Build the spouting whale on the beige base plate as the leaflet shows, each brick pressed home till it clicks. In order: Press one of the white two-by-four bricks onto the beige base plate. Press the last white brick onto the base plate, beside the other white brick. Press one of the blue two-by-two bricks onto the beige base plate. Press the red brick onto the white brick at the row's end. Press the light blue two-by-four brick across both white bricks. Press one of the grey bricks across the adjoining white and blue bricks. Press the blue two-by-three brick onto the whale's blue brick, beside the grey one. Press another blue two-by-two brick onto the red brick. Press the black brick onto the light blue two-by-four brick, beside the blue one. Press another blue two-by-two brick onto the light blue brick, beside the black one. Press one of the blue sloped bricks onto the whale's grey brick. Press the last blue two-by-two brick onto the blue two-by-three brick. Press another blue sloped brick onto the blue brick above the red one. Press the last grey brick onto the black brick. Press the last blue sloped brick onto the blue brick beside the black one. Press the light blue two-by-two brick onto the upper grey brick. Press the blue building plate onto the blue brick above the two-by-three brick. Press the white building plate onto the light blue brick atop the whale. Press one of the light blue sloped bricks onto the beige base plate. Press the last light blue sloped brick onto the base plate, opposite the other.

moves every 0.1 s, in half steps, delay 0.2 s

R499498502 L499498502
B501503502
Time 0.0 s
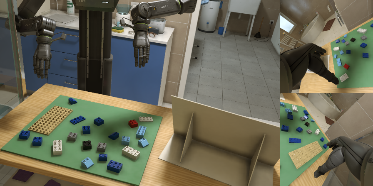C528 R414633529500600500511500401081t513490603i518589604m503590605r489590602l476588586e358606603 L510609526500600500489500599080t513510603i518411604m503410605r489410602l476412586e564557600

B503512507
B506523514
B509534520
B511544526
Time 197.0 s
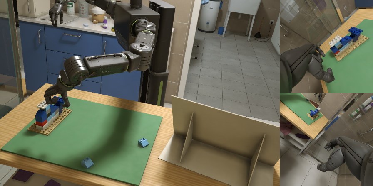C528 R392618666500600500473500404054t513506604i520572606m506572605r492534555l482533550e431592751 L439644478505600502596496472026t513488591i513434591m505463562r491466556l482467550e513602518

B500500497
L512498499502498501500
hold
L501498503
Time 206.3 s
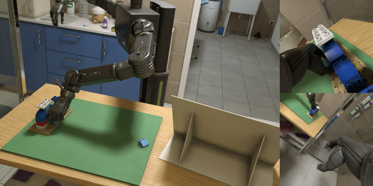C528 R392618668500600500471500404054t513506604i520572606m506572605r492534555l482533550e433592752 L427677502480598506529500596016t514481604i512443605m505462553r491464547l482465543e515610518

hold
L502500501t501479494i504520494r500499500
Lt503467487i506530486m500500501r500500501
L502504501t503462483i506535482
L500512500i506536481
L503520499m500500499r500499499
L501526498t504462483
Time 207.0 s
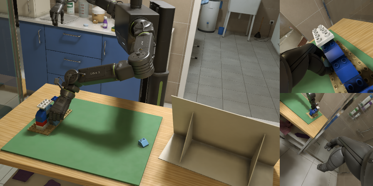C528 R392618668500600500471500404054t513506604i520572606m506572605r492534555l482533550e433592753 L427677502480598506528500596015t514481604i513444605m505462553r491464548l482465543e515610518

L501528498
L501524498
L501514498
L501502498
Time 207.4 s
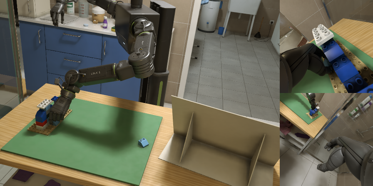C528 R392618668500600500471500404054t513506604i520572606m506572605r492534555l482533550e433592752 L427677502479598506528500596015t514480604i513443605m505462553r492464547l482465543e515610518

L501498498
hold
hold
hold
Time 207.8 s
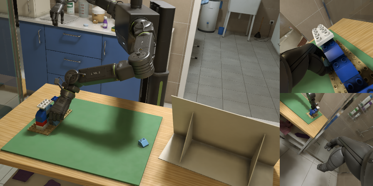C528 R392618668500600500471500404054t513506604i520572606m506572605r492534555l482533550e433592752 L427677502480598506528500596015t514480604i513443605m505462553r492464547l482465543e515610518

hold
Lt502470489i505529488
L501498498t500489498i501510498
Lt500501500i500499500
Lt500501500
Lt500501500i500498500
L502498501t500501500i500498500
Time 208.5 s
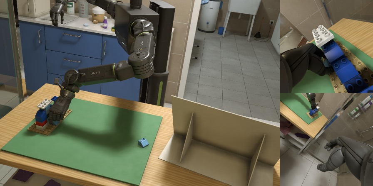C528 R392618668500600500471500404054t513506604i520572606m506572605r492534555l482533550e433592753 L427677502480598506528500596018t514483605i512442605m505462553r492464547l482465543e515610518

Lt500505499i500494500m500500502r500501501l500500501
Lt500510499i500489500m500501505r500500503l500501503
Lt499510500i500489500m500502506r500501504
L502492501t499506500m500501506r500503504l501502504
L502468501m500500505r500502503
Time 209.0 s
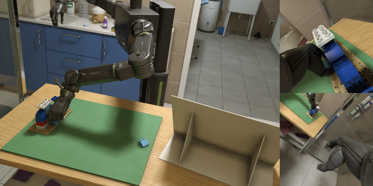C528 R392618668500600500471500404054t513506604i520572606m506572605r492534555l482533550e433592753 L427677502480598506528500596026t514488604i512435605m505463555r492464548l482465544e515610518

L507438499r500501504l500501503
L527410496i500499500
L554394491
L584396484r500500501
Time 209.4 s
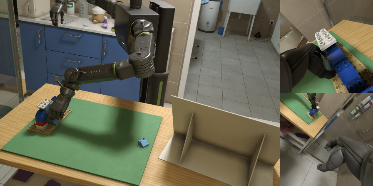C528 R392618668500600500471500404054t513506604i520572606m506572605r492534555l482533550e433592753 L427675501480598506528500596035t513494604i512428605m505464561r492466552l482467548e516609518

L606408479l501500501
L623422474
L628432472
L624442475
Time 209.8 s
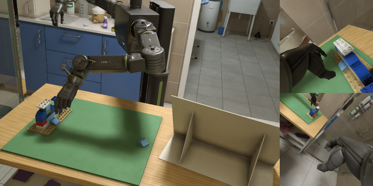C528 R392618668500600500471500404054t513506604i520572606m506572605r492534555l482533550e433592753 L438657499480598506528500596036t513494604i512428605m505464562r492466555l482467550e530603518

L614450478
L594462482e582484537
L569472487
L542482492
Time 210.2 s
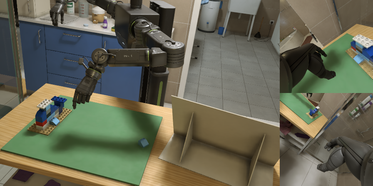C528 R392618668500600500471500404054t513506604i520572606m506572605r492534555l482533550e433592753 L457648495480598506528500596036t513494604i512428605m505464562r492466555l482467550e549597523

hold
hold
hold
hold
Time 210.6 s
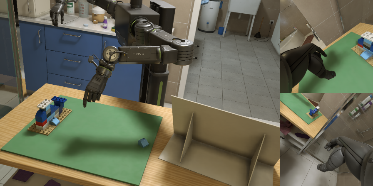C528 R392618668500600500471500404054t513506604i520572606m506572605r492534555l482533550e433591753 L466644493480598506528500596036t513494604i512428605m505464562r492466555l482467550e556596527

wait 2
L496498503 B500500502
L494500504500502500500 B500500503
L488500505 B500500504
L486500506 B500500506
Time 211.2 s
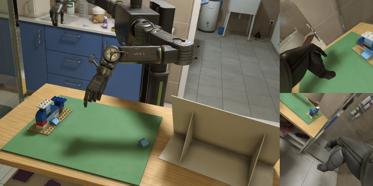C528 R392618667500600500471500404054t513506604i520572606m506572605r492534555l482533550e433591752 L466644493480598506528500596036t513494604i512428605m505464562r492466555l482467550e557596527

L482498509500504500500 B500501507
L478498509 B499501508
L475498510499506502500 B499500509
L472498511499506502500 B500500511
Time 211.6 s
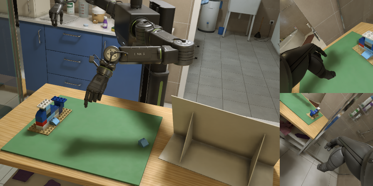C528 R392618665500600500473500404054t513506604i520572606m506572605r492534555l482533550e431591751 L466644493480598506528499596036t513494604i512428605m505464562r492466555l482467550e557597527

L467498513499506502500 B500501512
L462498513500506500500 B499501513
L460500513500508500500 B499501513
L459498515500508500500 B500501515
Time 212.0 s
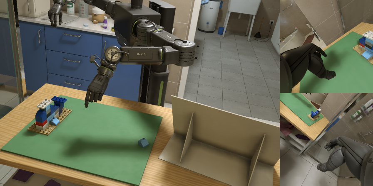C528 R391618660500600500476500403054t513506604i520572606m506572605r492534555l482533550e429591748 L467644492480598506528500596036t513494604i512428605m505464562r492466555l482467550e558597526

L455498518500508500500 B500500516
L450500520500508500500 B499500517
L447498521500510500500 B499501518
L446498522500510500500 B499501518
